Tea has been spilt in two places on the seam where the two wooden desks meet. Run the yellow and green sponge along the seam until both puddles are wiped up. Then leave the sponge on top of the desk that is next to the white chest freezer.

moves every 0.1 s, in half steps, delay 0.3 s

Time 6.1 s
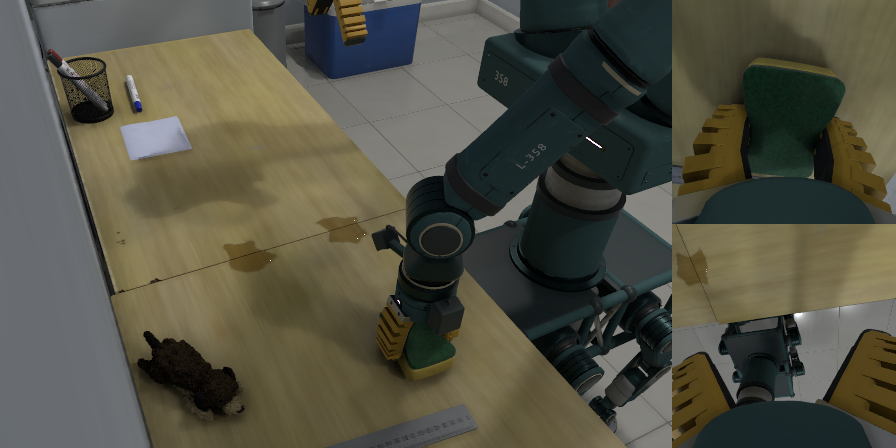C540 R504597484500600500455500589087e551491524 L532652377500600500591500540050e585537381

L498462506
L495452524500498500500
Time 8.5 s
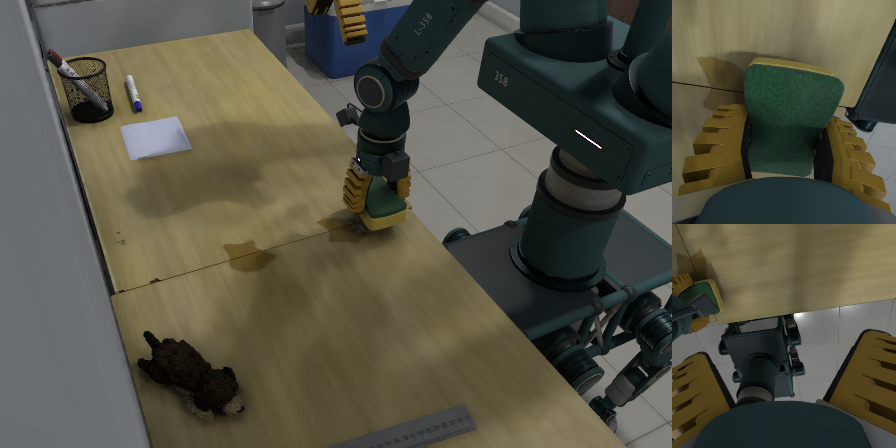C540 R504597484500600500455500589087e551491524 L521647441500600500589500545050e563528418

L480520489
L467508483
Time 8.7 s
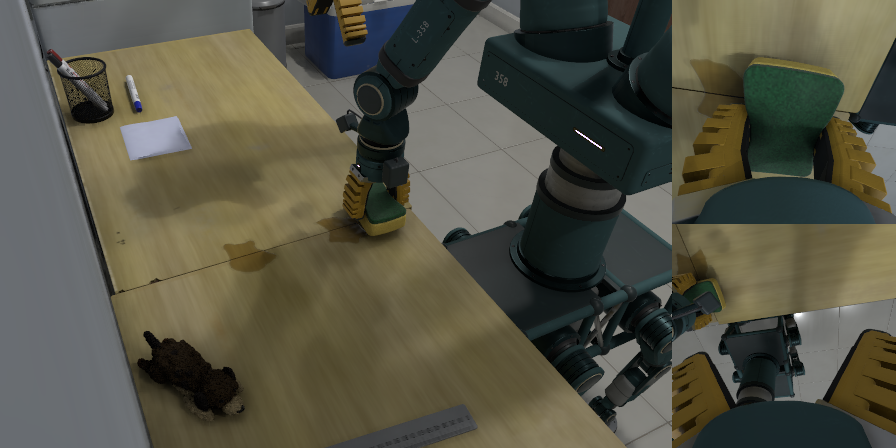C540 R504597484500600500455500589087e551491524 L522650441500600500589500545050e561529418

L459504479
L457504477
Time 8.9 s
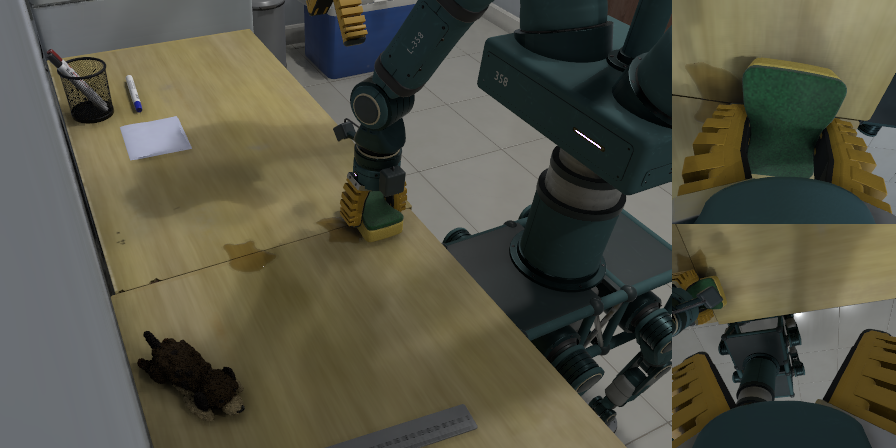C540 R504597484500600500455500589087e551491524 L520653440501600500589499545050e560532418

L457502477
L457504477
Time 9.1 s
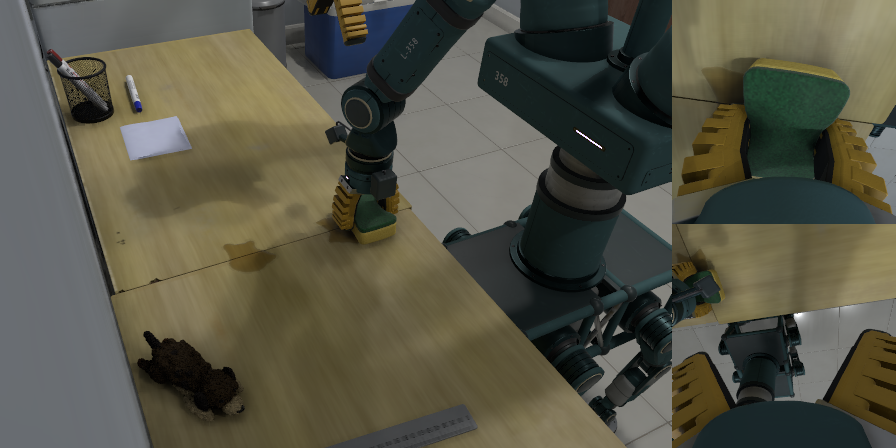C540 R504597484500600500455500589087e551491524 L517653439501600500589499545049e559535417

L457502479
L457502479
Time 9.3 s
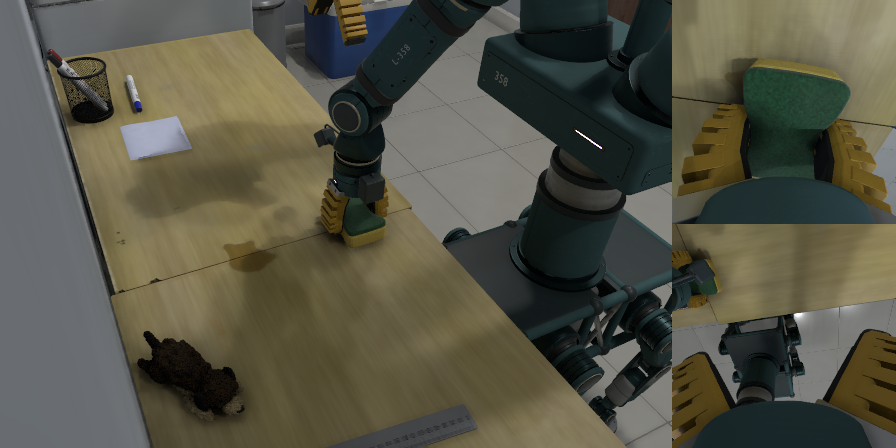C540 R504597484500600500455500589087e551491524 L512653436501600500589499545049e559537415

L457502479
L457502479
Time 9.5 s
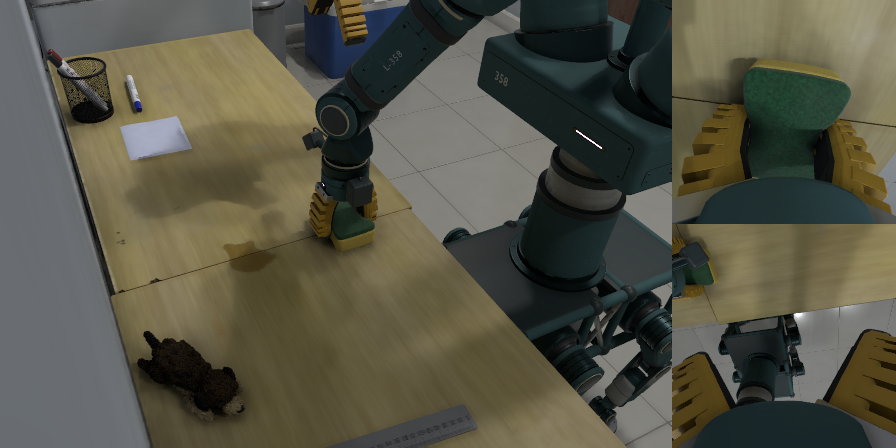C540 R504597484500600500455500589087e551491524 L508653434501600500589499545049e558540414

L455504479
L457504481
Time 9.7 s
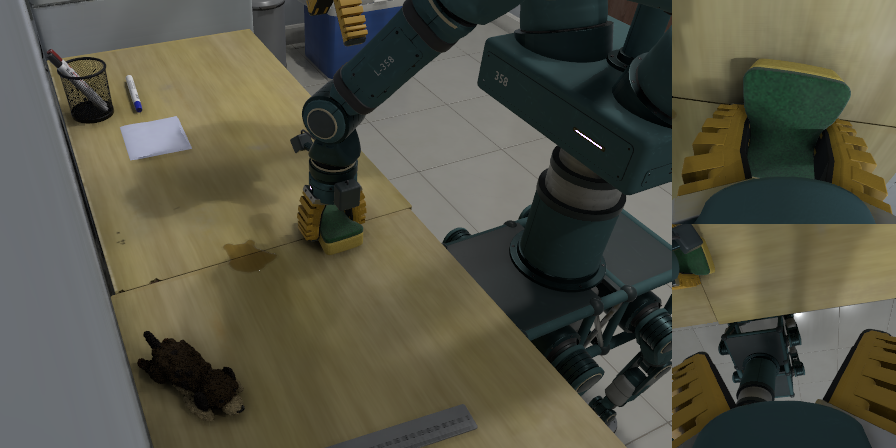C540 R504597484500600500455500589087e551491524 L504653432501600500589499545049e558542413

L455502481
L455502479
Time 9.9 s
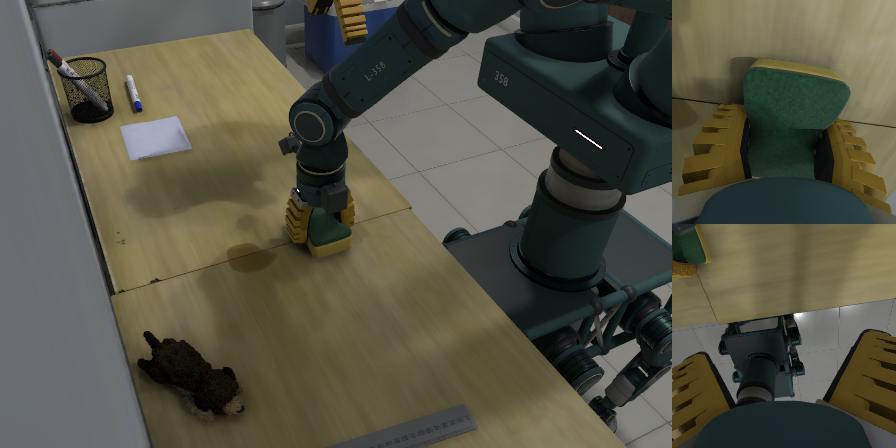C540 R504597484500600500455500589087e551491524 L499653430501600500589499545049e557545412

L455504479
L457502481
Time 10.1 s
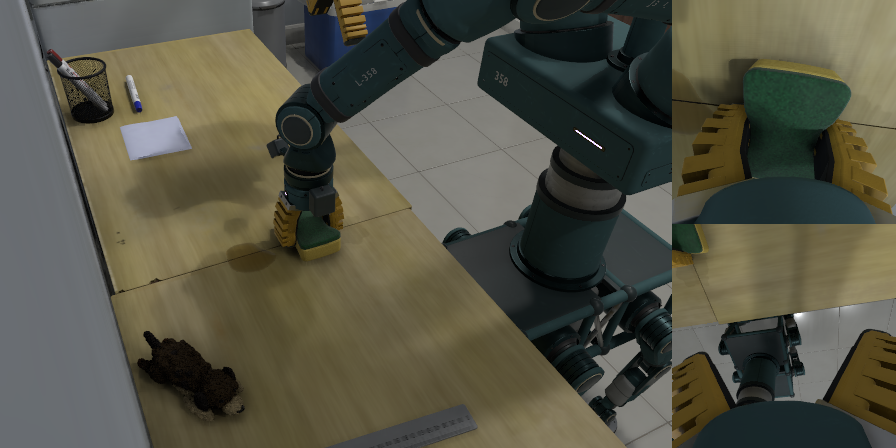C540 R504597484500600500455500589087e551491524 L495653428501600500589499545049e556548412

L457502479
L457504479
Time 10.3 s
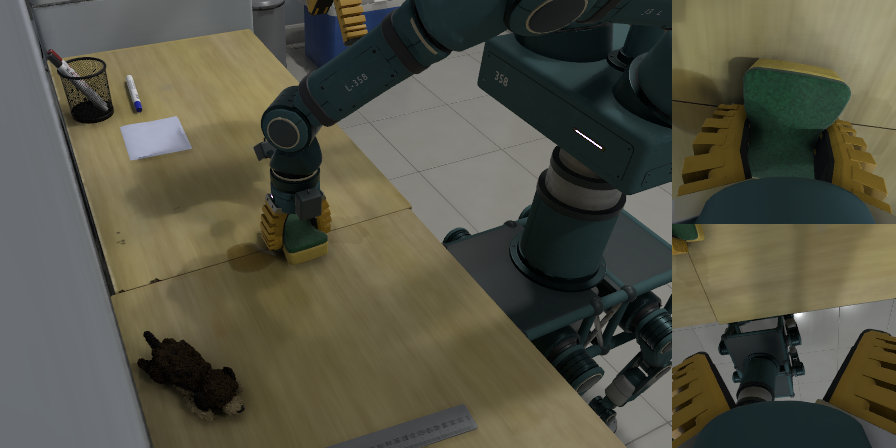C540 R504597484500600500455500589087e551491524 L490653426501600500589499545049e555552412

L455504478
L455502479
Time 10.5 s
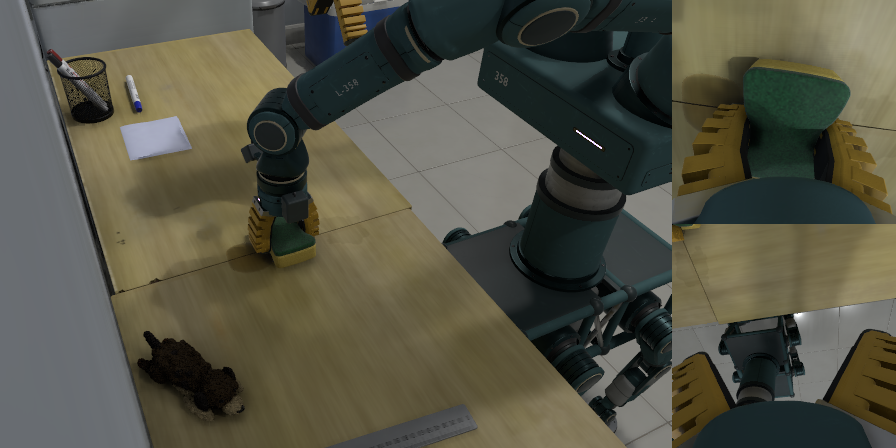C540 R504597484500600500455500589087e551491524 L486653424501600500589499545049e554555413

L455502479
L459504479
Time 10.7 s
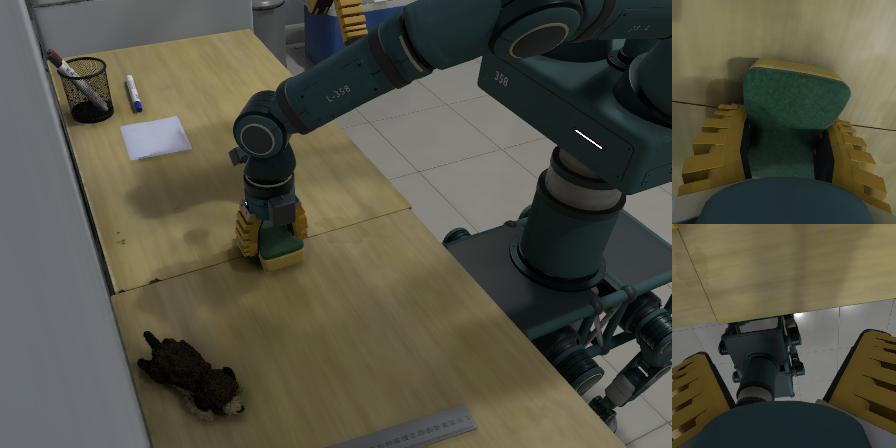C540 R504597484500600500455500589087e551491524 L482653422501600500589499545049e553560414

L461504481
L467502483
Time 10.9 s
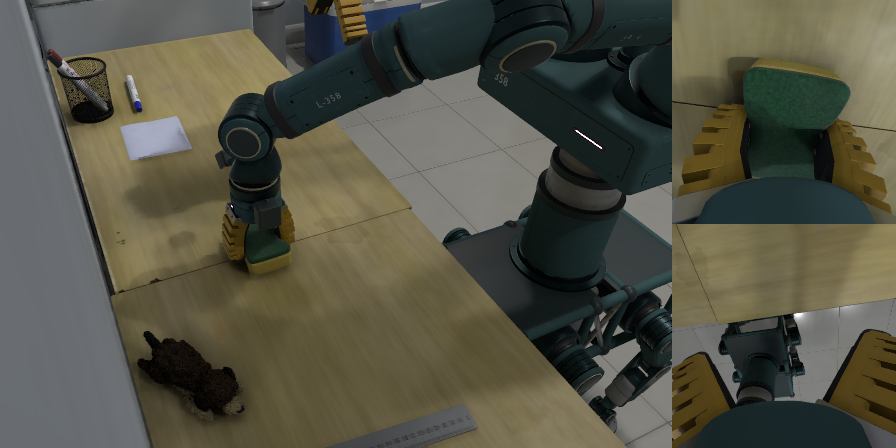C540 R504597484500600500455500589087e551491524 L477653420501600500589499545049e552565416

L480504491
hold
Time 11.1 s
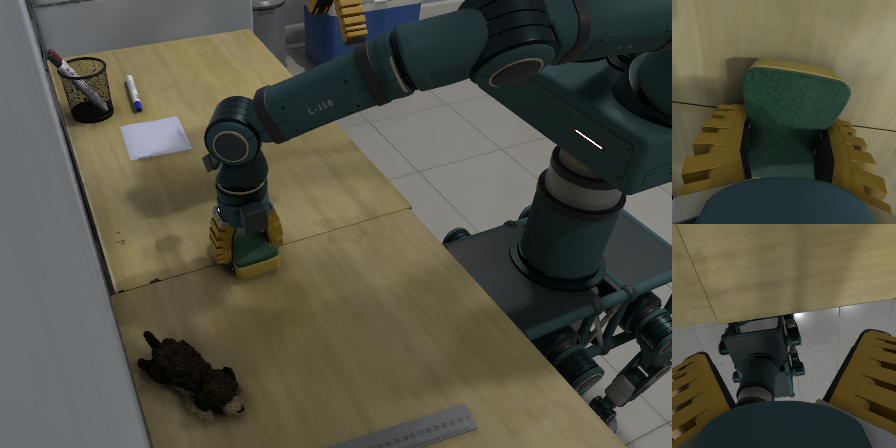C540 R504597484500600500455500589087e551491524 L473653418501600500589499545049e551571419

L498502498
hold
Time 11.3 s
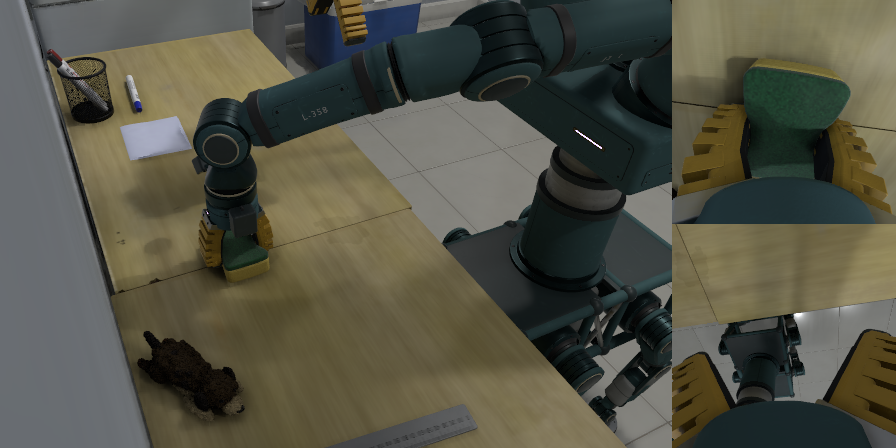C540 R504597484500600500455500589087e551491524 L470653416501600500589499545049e550578423

L498500500
L500484506
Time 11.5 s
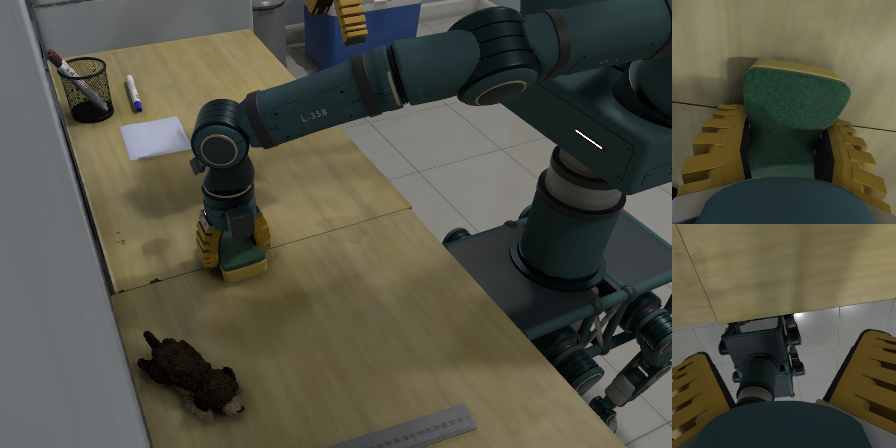C540 R504597484500600500455500589087e551491524 L470653416500600500589500545049e550580425

L501464516
L503450536
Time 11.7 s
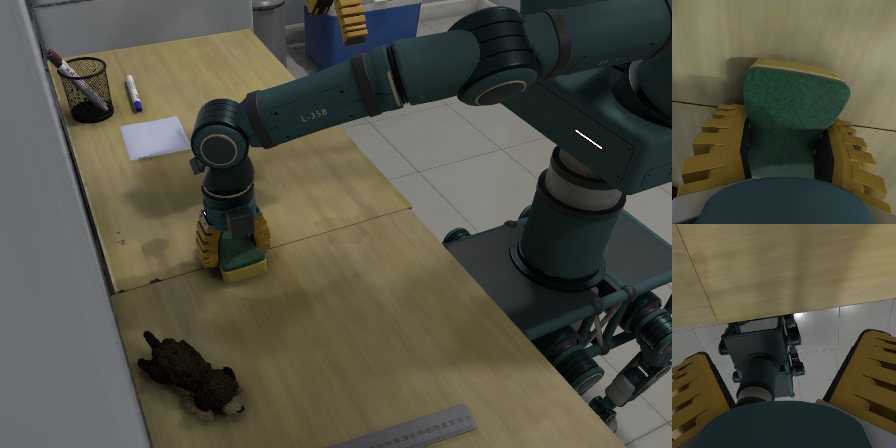C540 R504597484500600500455500589087e551491524 L470653416500600500589500545049e550580425

L504450558
L505464582
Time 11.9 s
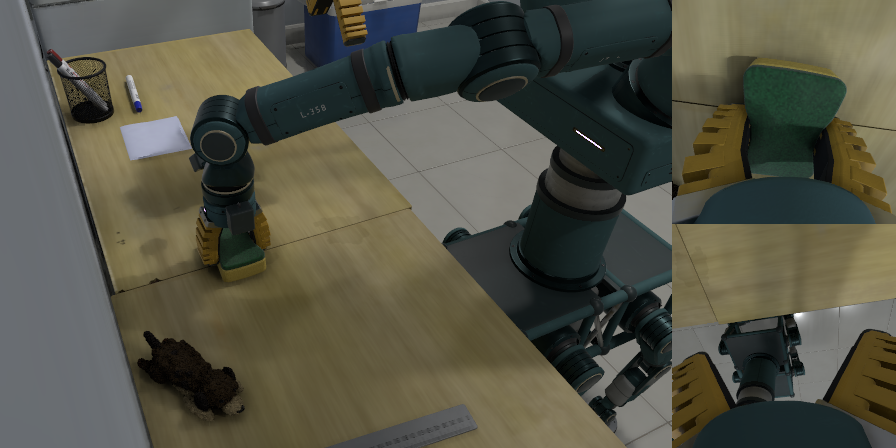C540 R503597484500600500455500589087e551491524 L470651417500600500589500545050e550578424

L507486596
L508496608
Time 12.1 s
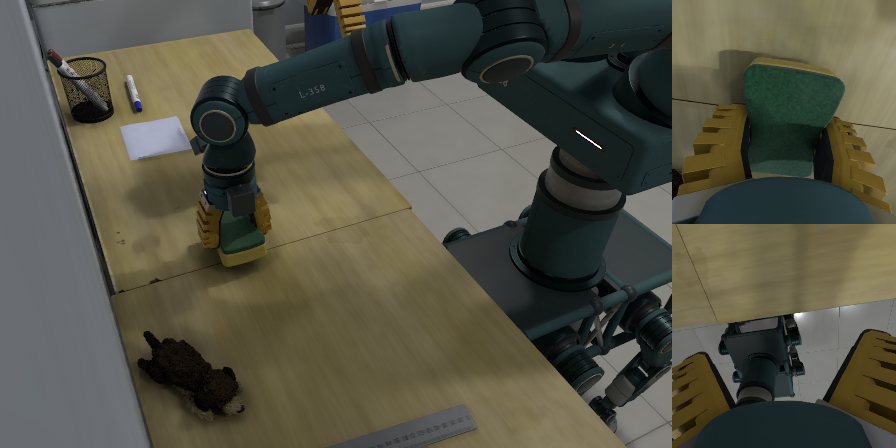C540 R504597484500600500455500589087e551491524 L470646422500600500589500545050e550572423

L508500606
L507508594
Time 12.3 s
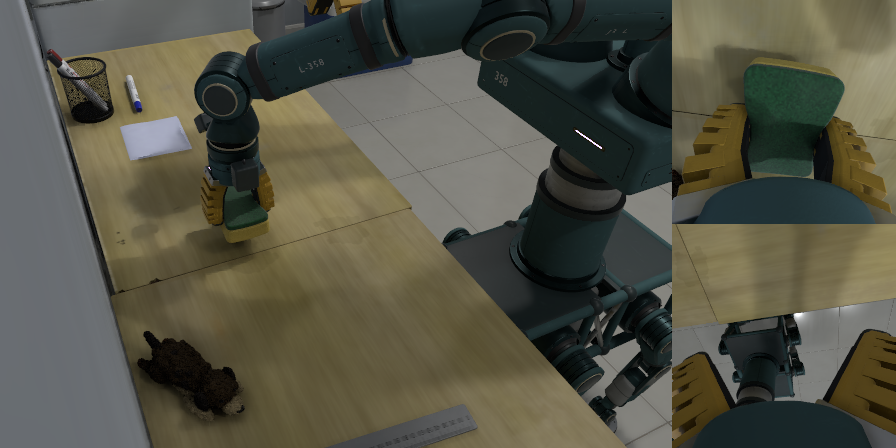C540 R504597484500600500455500589087e551491524 L470643431500600500589500545050e549565424

L507518578
L501532542
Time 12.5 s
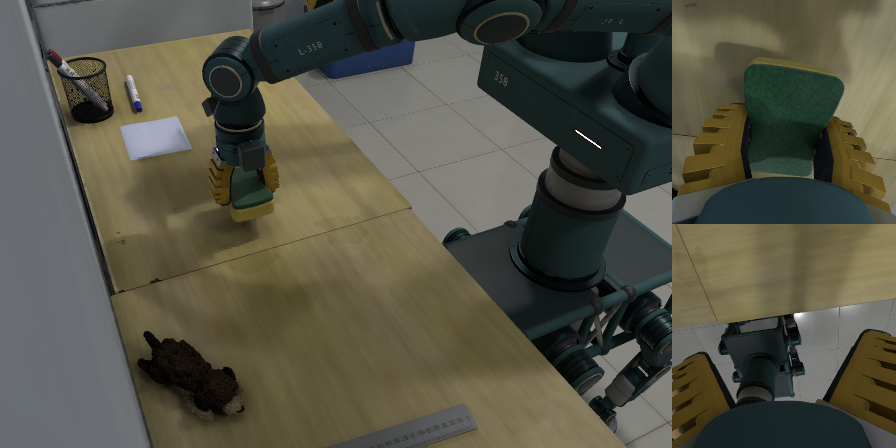C540 R504597484500600500455500589087e551491524 L471643442500600500589500545050e549562429

L501542518
L500540502
